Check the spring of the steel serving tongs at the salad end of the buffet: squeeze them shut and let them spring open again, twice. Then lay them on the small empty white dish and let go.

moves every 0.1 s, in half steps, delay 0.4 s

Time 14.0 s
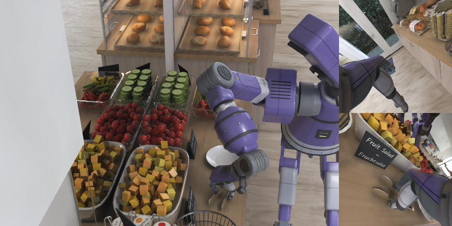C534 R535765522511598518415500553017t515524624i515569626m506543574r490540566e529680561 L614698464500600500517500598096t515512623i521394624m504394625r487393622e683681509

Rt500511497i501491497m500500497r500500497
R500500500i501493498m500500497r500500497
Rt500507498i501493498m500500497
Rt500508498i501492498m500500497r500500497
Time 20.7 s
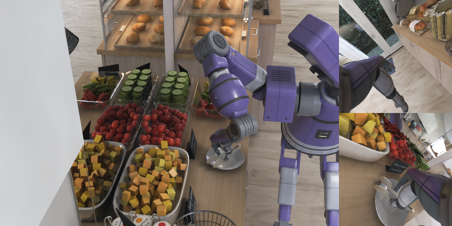C534 R538759564516598514433500574011t516528624i515565625m507544569r490541562e528668594 L614698464500600500517500598096t515512623i521394624m504394625r487393622e683682509

Rt500498500i500502500
Rt500495500i500506500m500500501r500500501
Rt500492500i500508500m500500502r500499502
Rt499493500i500507500m500499503r500499503
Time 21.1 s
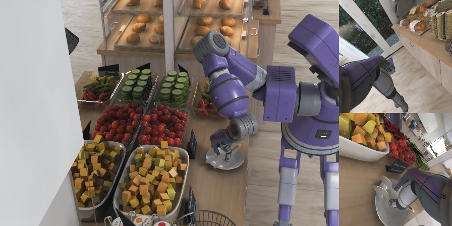C534 R538759564516598514433500574014t516526624i515567625m507544569r490541562e528668594 L614698464500600500517500598096t515512623i521394624m504394625r487393622e683682509

Rt499496500i500503500m500500504r500499503
Rt499500500
Rt500501500i500499500
Rr500500501
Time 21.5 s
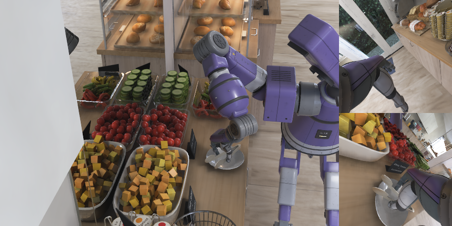C534 R538759564516598514433500574024t516520624i515574625m507544570r490541563e528668594 L614698464500600500517500598096t515512623i521394624m504394625r487393622e683682509

hold
Rm500500501
R500498500t500497500i500503500
R500488500t500491500i500509500
R498474499t500489500i500511500
R498454496
R499436492
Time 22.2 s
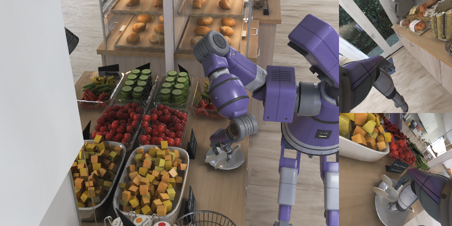C534 R538759564516598514433500574026t515518624i515575625m507544574r490540566e528668594 L614698464500600500517500598096t515512623i521394624m504394625r487393622e683682509

R497422482
R496416470
R494424464
R494438458
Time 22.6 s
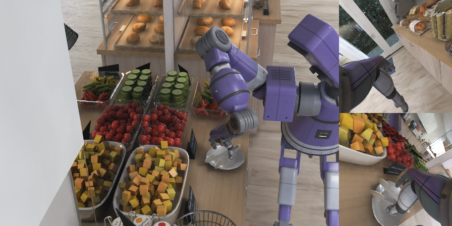C534 R538752563516598513433500574042t515508624i515586625m507544574r490540566e530666597 L614698464500600500517500598096t515512623i521394624m504394625r487393622e683682509

R493456459
R495472469
R497486482
hold
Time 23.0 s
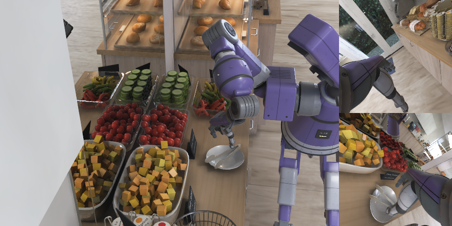C534 R537735557516598513433501574043t515507624i515586625m507544574r490540566e536661600 L614698464500600500517500598096t515512623i521394624m504394625r487393622e683682509

hold
hold
hold
hold
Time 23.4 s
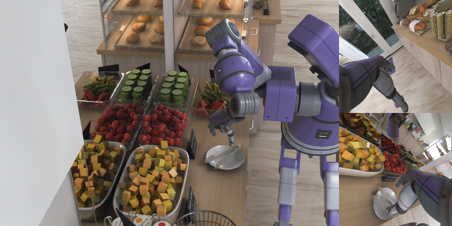C534 R536730551516598514433500574043t515507624i515586625m507544574r490540566e538658595 L614698464500600500517500598096t515512623i521394624m504394625r487393622e683682509

hold
hold
hold
hold
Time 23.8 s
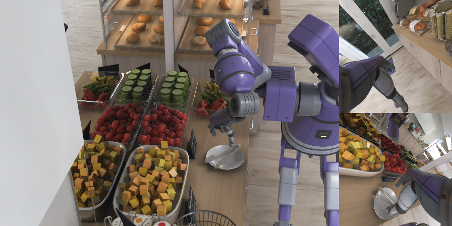C534 R536730551516598514433500574043t515507624i515586625m507544574r490540566e538658595 L614698464500600500517500598096t515512623i521394624m504394625r487393622e683682509

hold
hold
hold
hold
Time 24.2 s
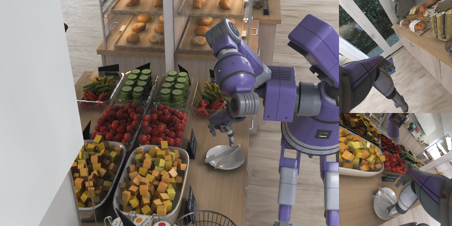C534 R536730551516598514433500574043t515507624i515586625m507544574r490540566e538658595 L614698464500600500517500598096t515512623i521394624m504394625r487393622e683682509

done
